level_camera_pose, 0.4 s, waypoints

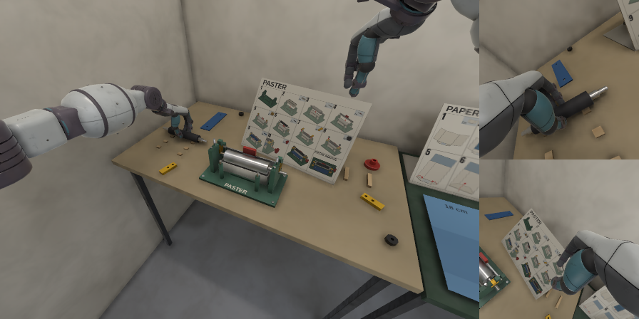R 287 189 507, 0 100 -1, 14 1 99, 15, tips 21 33 153, 23 83 155, 9 54 93. L -265 520 794, 2 100 4, -43 4 -90, 27, tips 21 -35 153, 34 -82 155, 9 -83 154. Base. Head 8 41. Camera 1355, 0 66 75, 100 0 0
R572547377500600499514501599015t500500500i500500500m500500500 L434630449502600504457504410027t500500500i500500500m500500500 B500500500 E500500

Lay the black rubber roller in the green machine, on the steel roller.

R572547377500600500514501599015i500499499 L436613447503600506457507410012t504463485i497522492m499518492
